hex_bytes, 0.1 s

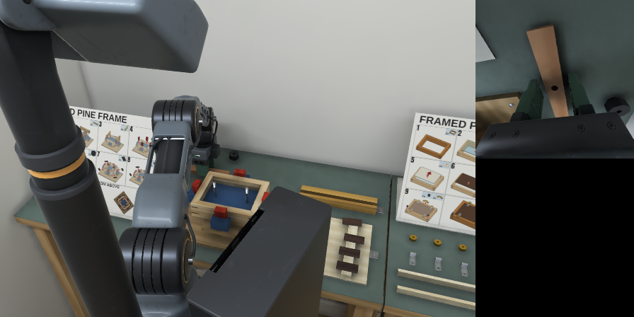R -140 859 1064, -1 100 0, 30 0 95, 41. Base. Camera 882, -3 61 79, 100 4 0

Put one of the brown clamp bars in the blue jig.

8097FE815800800800FE0800800800
